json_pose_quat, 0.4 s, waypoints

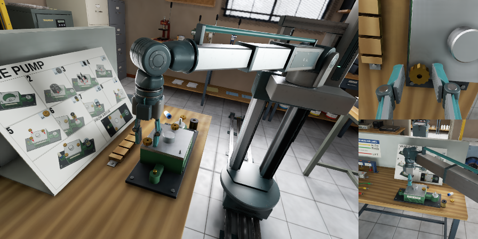R 703 -551 93, 0 0 -100, -13 99 0, 37. Base. Camera 1087 -390 411, -85 -17 -51, -26 96 12
{"arm": {"position": [0.703, -0.551, 0.093], "rotation": [0.002, 0.064, -0.998, 0.000], "gripper": 0.037}, "base": [0.000, 0.000, 0.000]}

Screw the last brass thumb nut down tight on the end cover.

{"arm": {"position": [0.658, -0.544, 0.123], "rotation": [0.002, 0.236, -0.972, 0.001], "gripper": 0.040}}
